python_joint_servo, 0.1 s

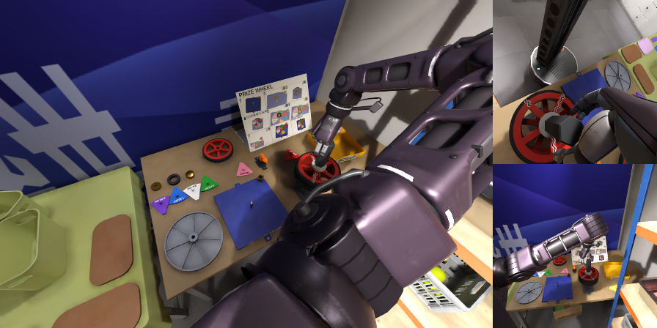R joints 34 120 -68 97 127 -65 -119, 193 -551 286, 0 -42 -91, 2 91 -42, 51, tips 13 8 104, 20 72 105, 6 70 105, -8 34 51, -18 33 47. Torso joints 762. Base. Head -48 50. Camera 101 -61 699, 43 -48 -77, -74 -67 0
arm.servo_j([0.588, 2.103, -1.180, 1.694, 2.218, -1.136, -2.084])
arm.gripper.move(0.051)
arm.move_thumb(0.013, 0.008, 0.104)
arm.move_index(0.020, 0.072, 0.105)
arm.move_middle(0.006, 0.070, 0.105)
arm.move_ring(-0.008, 0.034, 0.051)
arm.move_little(-0.018, 0.033, 0.047)
torso.move(0.762)
base.move(0.000, 0.000, 0.000)
head.move(-0.839, 0.871)

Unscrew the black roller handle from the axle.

arm.servo_j([0.504, 2.132, -1.175, 1.686, 2.323, -0.993, -1.675])
arm.gripper.move(0.049)
arm.move_thumb(0.013, 0.008, 0.105)
arm.move_index(0.020, 0.070, 0.105)
arm.move_ring(-0.008, 0.033, 0.053)
arm.move_little(-0.017, 0.033, 0.049)
